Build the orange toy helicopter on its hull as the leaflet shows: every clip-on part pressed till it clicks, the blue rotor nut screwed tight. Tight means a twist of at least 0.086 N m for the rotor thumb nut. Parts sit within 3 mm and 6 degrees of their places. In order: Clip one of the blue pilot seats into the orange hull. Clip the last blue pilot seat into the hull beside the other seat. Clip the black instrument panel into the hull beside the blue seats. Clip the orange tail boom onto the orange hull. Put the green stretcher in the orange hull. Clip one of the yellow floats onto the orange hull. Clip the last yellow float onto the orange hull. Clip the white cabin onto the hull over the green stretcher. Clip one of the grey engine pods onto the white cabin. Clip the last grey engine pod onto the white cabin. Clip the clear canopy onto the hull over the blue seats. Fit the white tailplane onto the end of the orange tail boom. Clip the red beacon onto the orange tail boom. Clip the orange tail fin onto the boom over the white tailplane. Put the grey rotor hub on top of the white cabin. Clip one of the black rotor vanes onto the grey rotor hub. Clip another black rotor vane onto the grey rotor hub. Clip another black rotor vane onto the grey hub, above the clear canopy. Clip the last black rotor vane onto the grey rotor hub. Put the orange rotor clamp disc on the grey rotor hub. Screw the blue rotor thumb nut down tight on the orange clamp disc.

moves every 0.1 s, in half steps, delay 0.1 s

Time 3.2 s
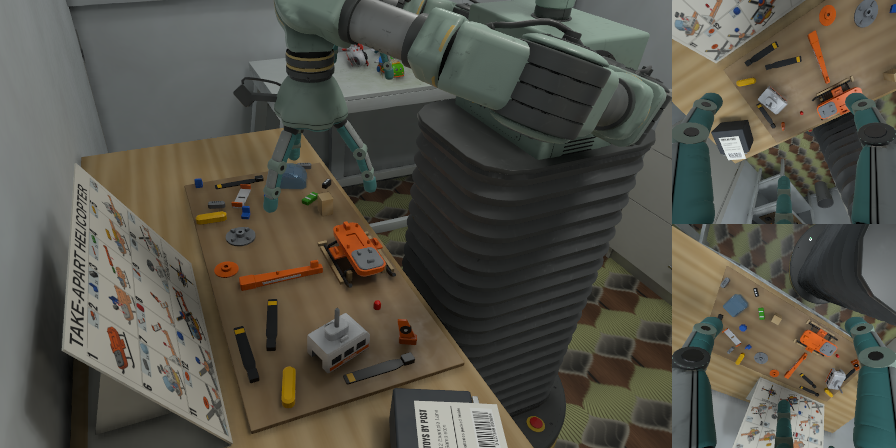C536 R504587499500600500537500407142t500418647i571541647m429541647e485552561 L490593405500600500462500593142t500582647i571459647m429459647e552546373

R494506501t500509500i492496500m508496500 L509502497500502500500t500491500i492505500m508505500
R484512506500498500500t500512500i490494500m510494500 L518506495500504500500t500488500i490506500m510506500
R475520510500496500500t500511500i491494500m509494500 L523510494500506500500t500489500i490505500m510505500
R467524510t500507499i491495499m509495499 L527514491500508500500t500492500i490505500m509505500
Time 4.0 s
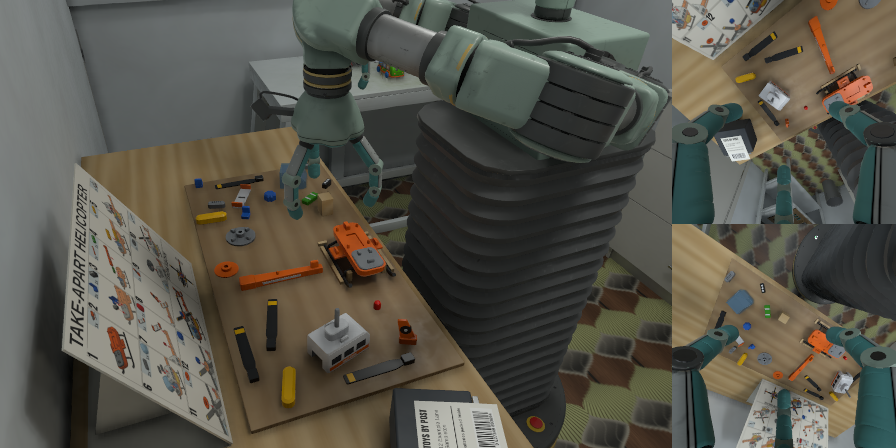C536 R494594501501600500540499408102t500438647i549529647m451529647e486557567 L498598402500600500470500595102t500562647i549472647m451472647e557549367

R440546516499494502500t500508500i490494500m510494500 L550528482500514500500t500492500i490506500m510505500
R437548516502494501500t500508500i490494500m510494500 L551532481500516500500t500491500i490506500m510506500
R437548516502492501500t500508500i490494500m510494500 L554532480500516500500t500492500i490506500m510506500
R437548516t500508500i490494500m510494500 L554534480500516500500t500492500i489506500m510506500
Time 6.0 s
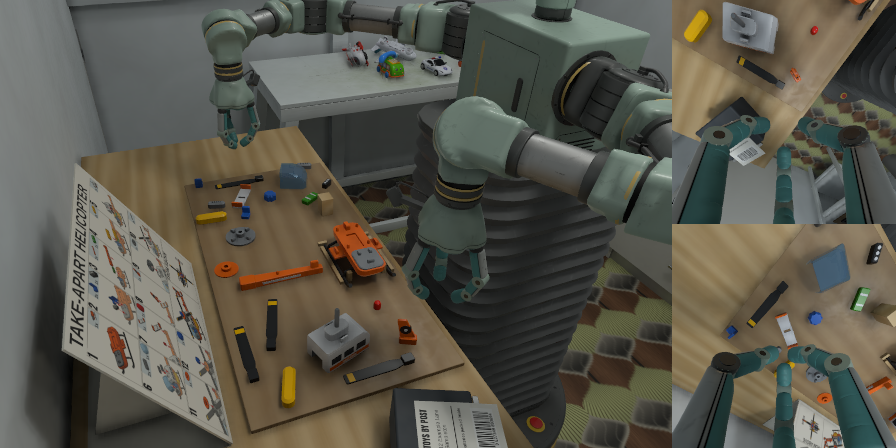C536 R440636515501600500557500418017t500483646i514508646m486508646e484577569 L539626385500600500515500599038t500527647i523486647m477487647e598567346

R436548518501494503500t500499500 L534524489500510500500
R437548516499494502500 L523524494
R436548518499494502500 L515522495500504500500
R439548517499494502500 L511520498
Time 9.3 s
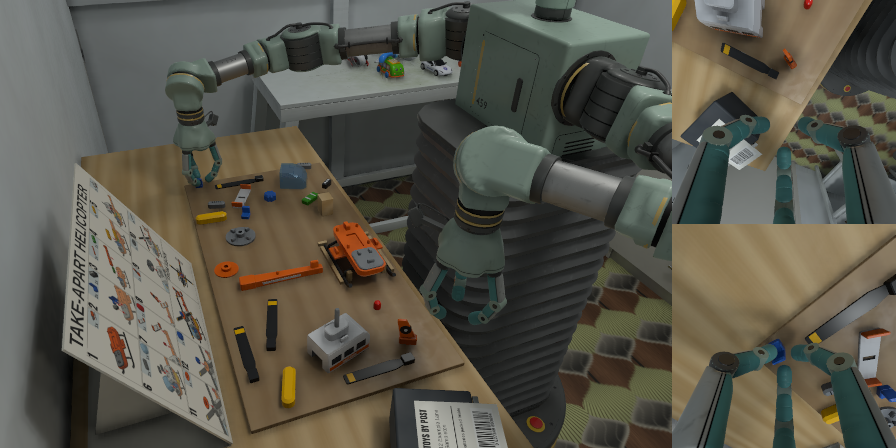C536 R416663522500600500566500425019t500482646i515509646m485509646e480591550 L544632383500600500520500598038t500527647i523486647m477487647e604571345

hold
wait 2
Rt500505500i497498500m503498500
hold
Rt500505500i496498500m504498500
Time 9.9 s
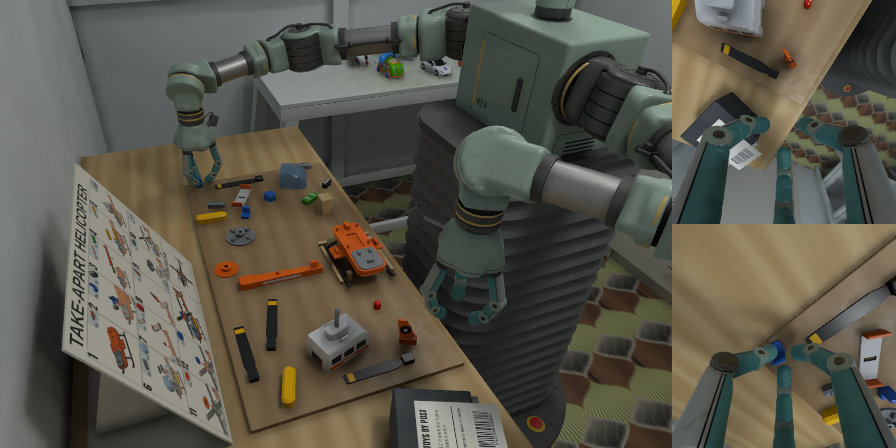C536 R416663522500600500566500425016t500485647i514508646m486508646e480591550 L544632383500600500520500598038t500527647i523486647m477487647e604571345

Rt500505500i496498500m504498500
Rt500505500i496498500m504498500
Rt500505500i496497500m504497500
Rt500499500i496497500m499499500
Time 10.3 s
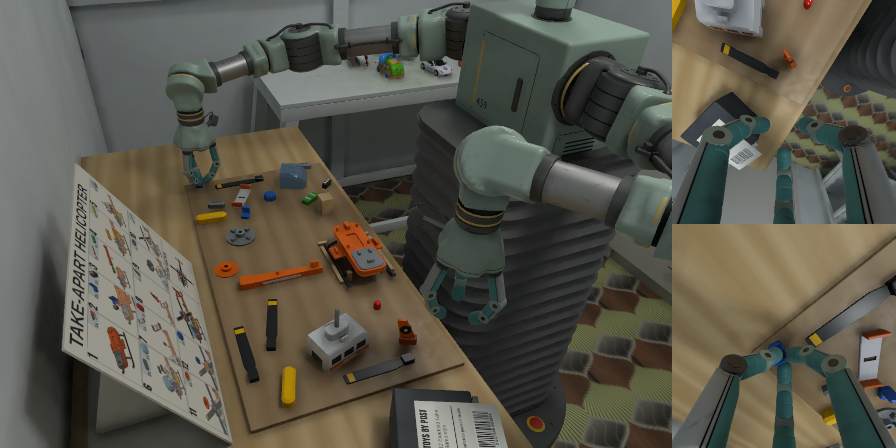C536 R416663522500600500566500425006t500490647i510506647m490507647e480591550 L544632383500600500520500598038t500527647i523486647m477487647e604571345

Ri496497500
Rt500505498i497498498m505496497
Rt500508497i495497496m508495496
Rt500506498i497498497m507496497
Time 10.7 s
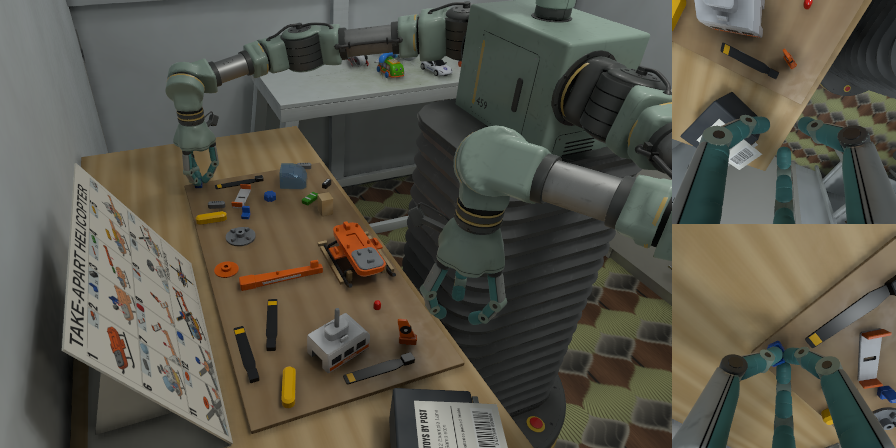C536 R416663522500600500566500425003t500490647i507504646m490506647e480591550 L544632383500600500520500598038t500527647i523486647m477487647e604571345

hold
hold
R504484501i496498498
R507470497500496500500
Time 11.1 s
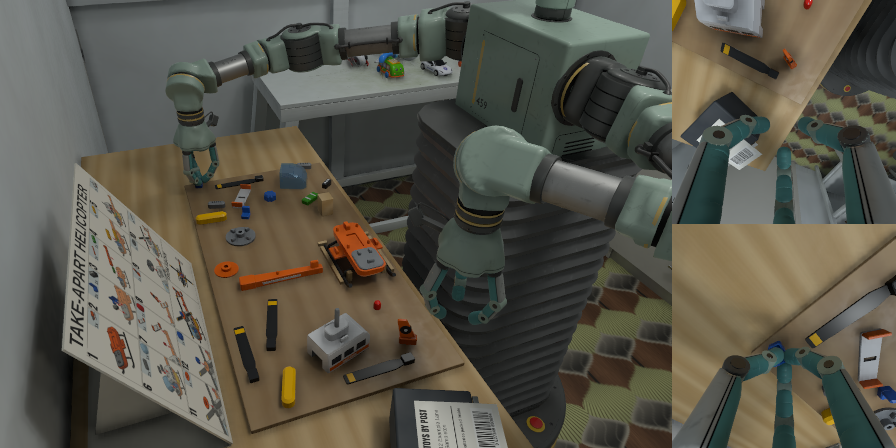C536 R416663522500600500566500425003t500491647i507504646m490506647e480591550 L544632383500600500520500598038t500527647i523486647m477487647e604571345

R518452490499484502500
R534444477500470500500m507495497
R554450461500448500500m507495496
R571462446500432500500t500505497
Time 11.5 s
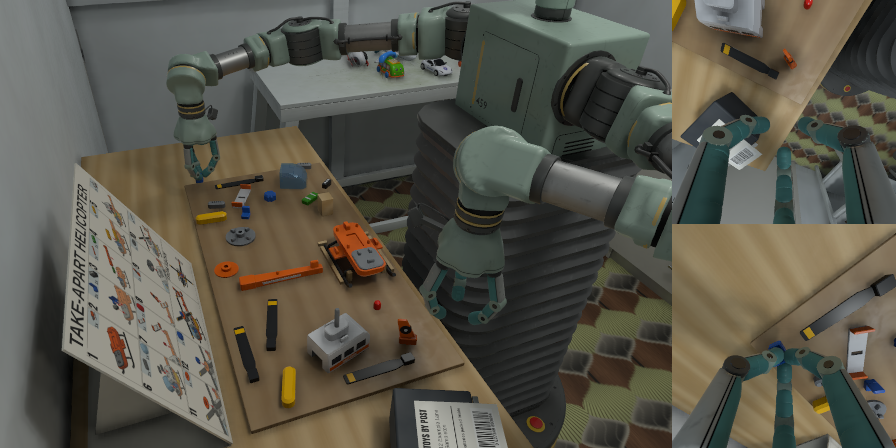C536 R419656519499600500573500432003t500491647i507504646m490506647e481586555 L544632383500600500520500598038t500527647i523486647m477487647e604571345

R582476437500420500500
R586484434500416500500
R587488433500414500500t500506497i495497497m507495496
R587490433501414498500
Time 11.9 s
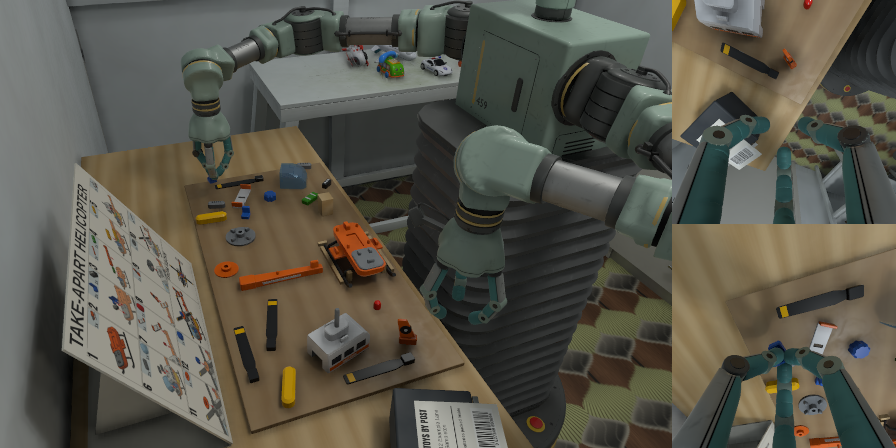C536 R432652509499600500595501470003t500491646i507504646m491506647e481583559 L544632383500600500520500598038t500527647i523486647m477487647e604571345

R587490433501414498500
R587492433499414497500
R586492434498414499500m508495495
R584492433498414499500
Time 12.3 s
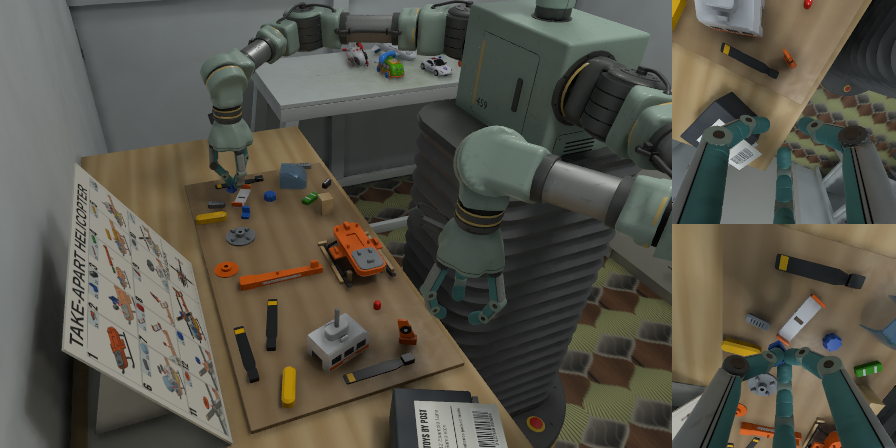C536 R445651497499600500598501519002t500491646i507504646m491506647e481581558 L544632383500600500520500598038t500527647i523486647m477487647e604571345

R584490433500414500500
R585490431500414500500
R586490434500414500500
R586492434500414500500
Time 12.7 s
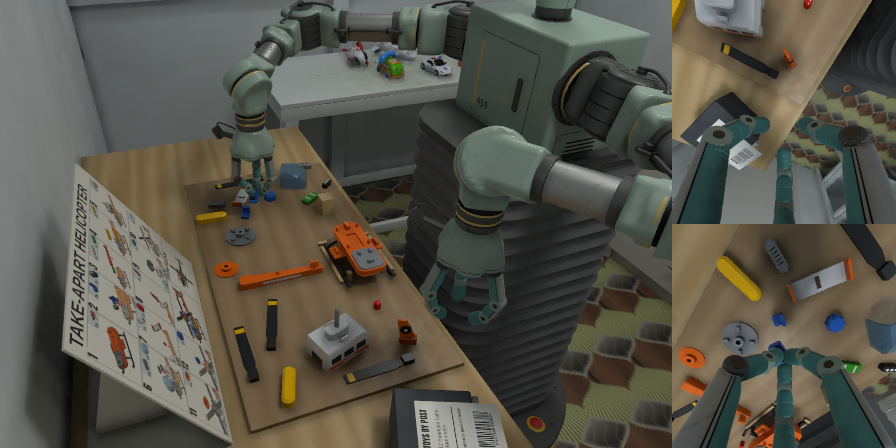C536 R459650486499600500578501563002t500491646i507504646m491506646e480579552 L544632383500600500520500598038t500527647i523486647m477487647e604571345

R584490433499414497500
R586492434499414497500
R584492433499414497500
R584490433500414500500
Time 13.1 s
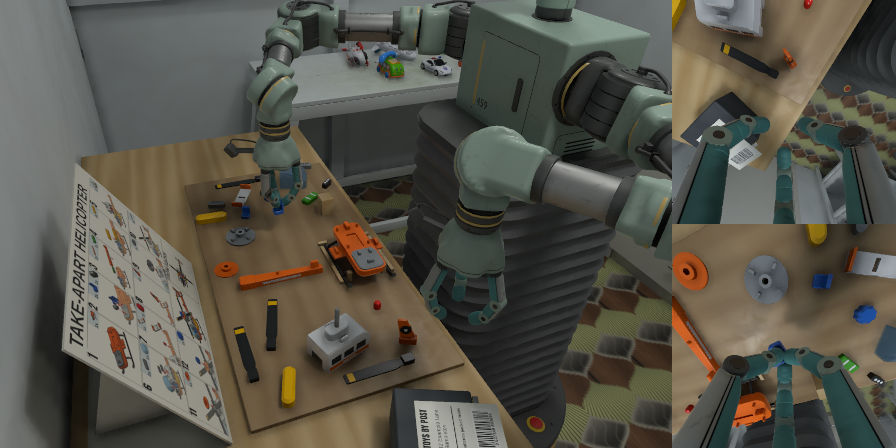C536 R473649474500600500538500592002t500491646i507504646m491506646e479577542 L544632383500600500520500598038t500527647i523486647m477487647e604571345

R584490433500416500500
R586492434500416500500
R586492434498414499500
R586490434498414499500
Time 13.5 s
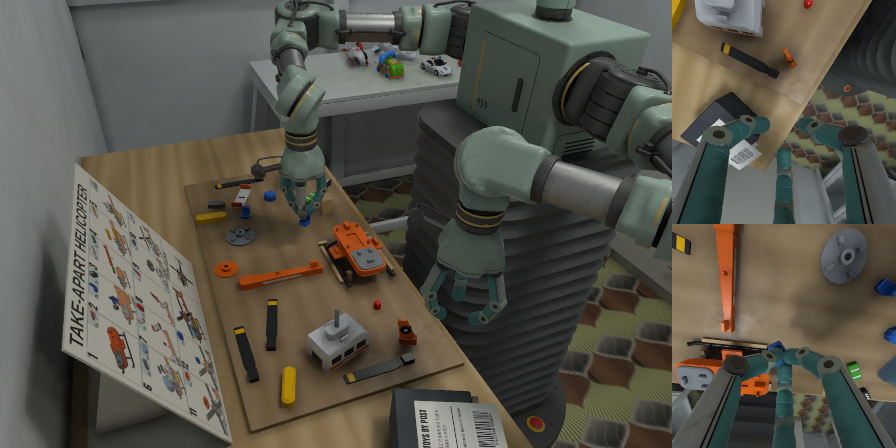C536 R486648463500600500491500600002t500491646i507504646m491506646e479574530 L544632383500600500520500598038t500527647i523486647m477487647e604571345

R586490434498414499500
R585492436500416500500
R580492440500420500500
R572494444500428500500t501507497i496498498m507494496
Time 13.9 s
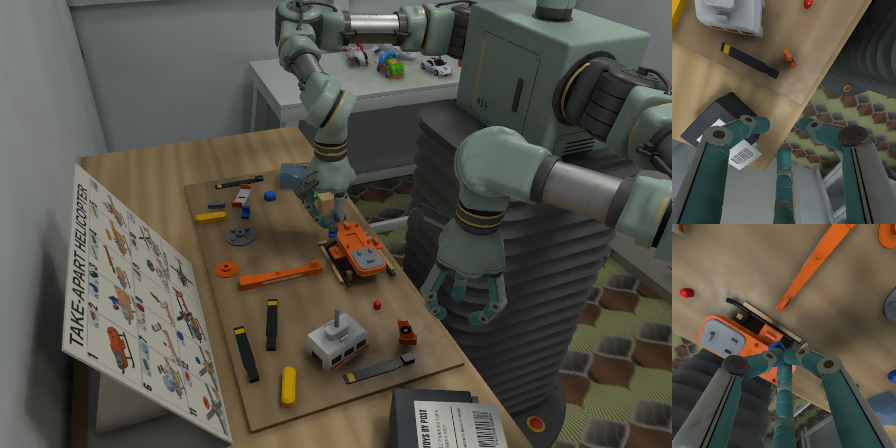C536 R500647452500600500445500584002t500491646i507504646m491506646e481571515 L544632383500600500520500598038t500527647i523486647m477487647e604571345

R555504457498444499500
R540516471498460499500
R521516485
R510510495500490500500
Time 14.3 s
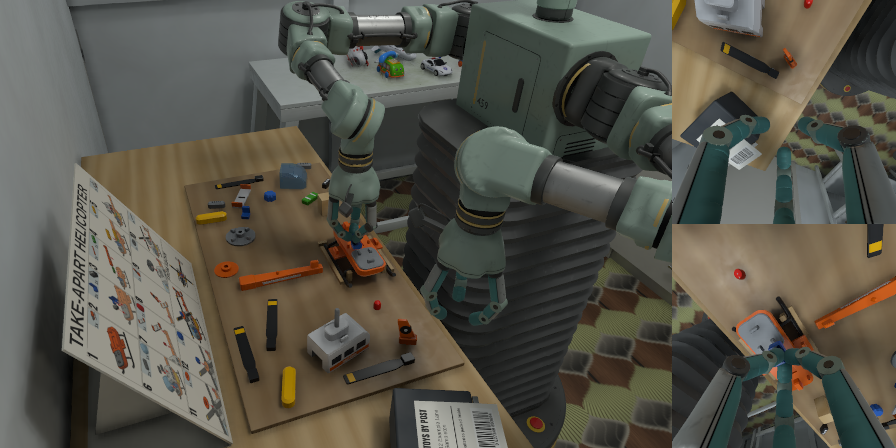C536 R509648444500600500422500562002t500492647i507504646m491506647e484571507 L544632383500600500520500598038t500527647i523486647m477487647e603570345

hold
hold
hold
hold
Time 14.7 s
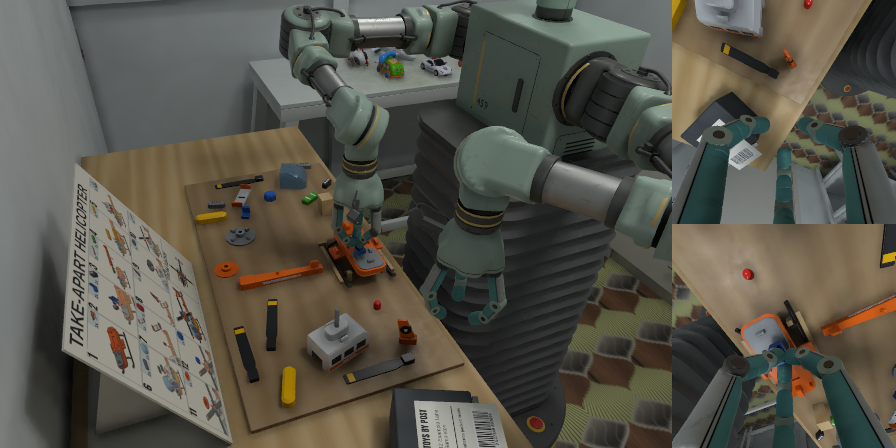C536 R509649444500600501420500560002t500492647i507504646m491506647e484571506 L544632383500600500520500598038t500527647i523486647m477487647e603570345

hold
R499498504
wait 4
Rt501506497m508494495
R501500503
R501504503
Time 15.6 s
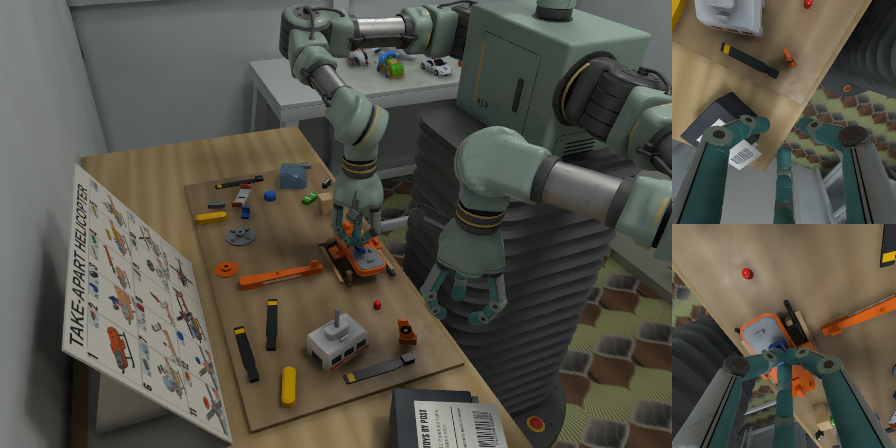C536 R509649444500600500420500561002t500492647i507504646m491506647e484571507 L544632383500600500520500598038t500527647i523486647m477487647e603570345

R501510503
hold
hold
hold
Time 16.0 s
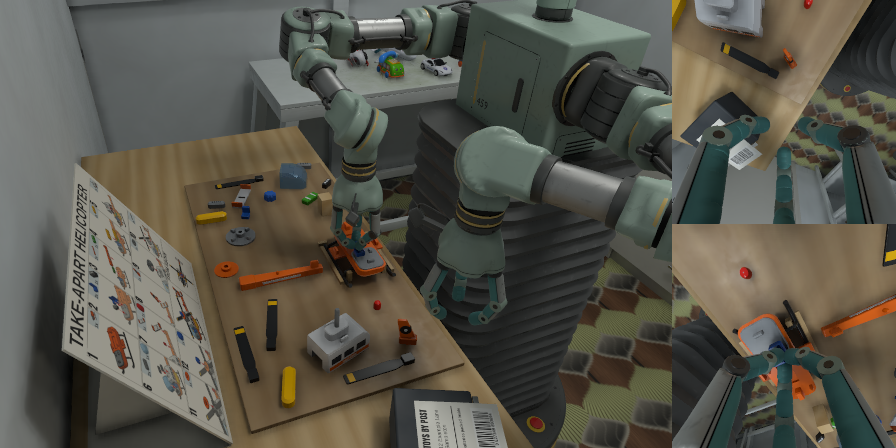C536 R509651444500600501420500561002t500492647i507504646m491506647e484572507 L544632383500600500520500598038t500527647i523486647m477487647e603570345

hold
R503506502
R502512501
R501512503
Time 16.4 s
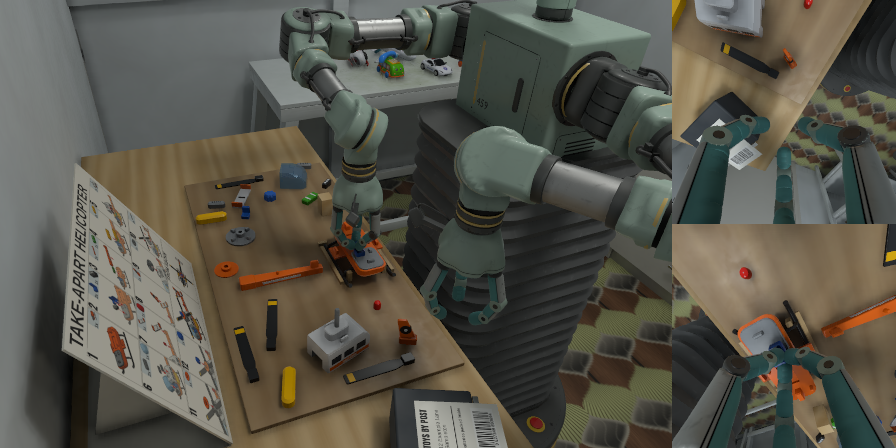C536 R509651444500600500420500561002t500492646i507505646m491507646e484573506 L544632383500600500520500598038t500527647i523486647m477487647e603570345

hold
R502508504
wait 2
R502502504t500502499i498499499m504496498
R501498503t500501500i499500500m500499500
Rt500499500i501501500m499501500
